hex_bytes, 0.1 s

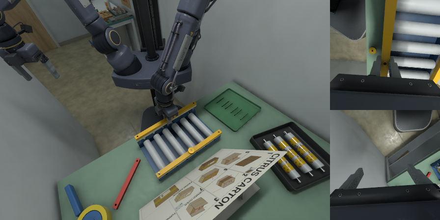R -523 325 473, 0 100 0, 100 0 -1, 110. L -41 564 398, 0 100 0, 55 0 -84, 18. Base. Camera 1454, -7 78 63, 100 9 0

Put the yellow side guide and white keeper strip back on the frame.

80080080080080080000080180182280180180FFFF800800800
